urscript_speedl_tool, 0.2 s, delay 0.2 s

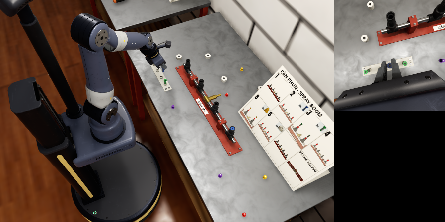R -18 1031 935, 38 90 19, 45 0 -89, 15. Base. Camera 1130, 0 84 54, 100 0 0

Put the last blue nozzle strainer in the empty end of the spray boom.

speedl(in_tool([0.194, 0.045, -0.042, -0.08, -0.01, 0.20]), a=5)
rq_move(232)
set_base([0.000, 0.000, 0.00])
